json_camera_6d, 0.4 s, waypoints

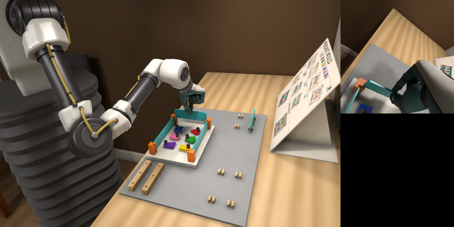R 74 -10 955, 11 86 50, 50 -48 72, 0, tips 15 39 123, 17 53 125, 7 45 63, -10 42 56, -22 41 51. Base. Camera 559, -10 -87 -49
{"arm": {"position": [0.074, -0.010, 0.955], "rotation": [-0.860, -0.174, 0.480, 0.499, -0.482, 0.720], "gripper": 0.000, "thumb": [0.015, 0.039, 0.123], "index": [0.017, 0.053, 0.125], "middle": [0.007, 0.045, 0.063], "ring": [-0.010, 0.042, 0.056], "little": [-0.022, 0.041, 0.051]}, "base": [0.000, 0.000, 0.000]}

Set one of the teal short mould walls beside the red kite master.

{"arm": {"position": [0.075, -0.006, 0.958], "rotation": [-0.866, -0.169, 0.470, 0.490, -0.476, 0.730], "gripper": 0.000, "thumb": [0.016, 0.050, 0.119], "index": [0.018, 0.041, 0.120], "middle": [0.006, 0.044, 0.064], "ring": [-0.010, 0.041, 0.057], "little": [-0.021, 0.041, 0.052]}, "base": [0.000, 0.000, 0.000]}
